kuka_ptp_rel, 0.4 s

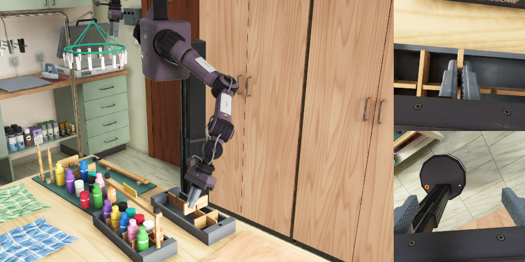R joints 46 142 12 140 -82 73 133, 222 -283 566, 12 6 -99, 2 -100 -6, 110. L joints -48 42 55 66 -54 -3 -142, 186 726 87, 47 16 -87, 32 -95 0, 5. Torso joints 924. Base. Camera 636 1920 827, -35 -87 -34, -93 37 0

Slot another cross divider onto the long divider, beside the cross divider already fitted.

R: PTP_REL {A1 0.04, A2 0.01, A3 -0.08, A4 0.00, A5 -0.04, A6 -0.02, A7 -0.09}
L: PTP_REL {A1 2.74, A2 0.47, A3 -4.19, A4 -4.20, A5 2.75, A6 1.47, A7 -2.14}
L: GRIP(0.0)
